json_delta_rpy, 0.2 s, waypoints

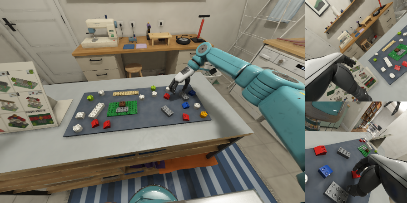R 589 -211 930, 1 1 -100, -20 98 1, 46, tips 15 16 124, 24 77 125, 6 77 125. L 384 406 1233, 0 0 -100, -100 0 0, 96, tips 15 12 123, 21 -106 124, 4 -106 125. Base. Head -7 47. Camera 165 -9 1316, 68 -8 -73, -12 -99 0

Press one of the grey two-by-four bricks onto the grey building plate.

{"right": {"position": {"x": 2.4, "y": -30.6, "z": -7.0}, "rotation": {"roll": -0.5, "pitch": 0.1, "yaw": 1.0}, "thumb": {"thumb_x": 0.1, "thumb_y": -0.2, "thumb_z": 0.0}, "index": {"index_x": 0.0, "index_y": -0.7, "index_z": 0.0}, "middle": {"middle_x": 0.0, "middle_y": -0.5, "middle_z": -0.1}}, "left": {"position": {"x": -0.1, "y": -0.3, "z": 0.2}}, "head": {"pan": 0.1, "tilt": 0.0}}
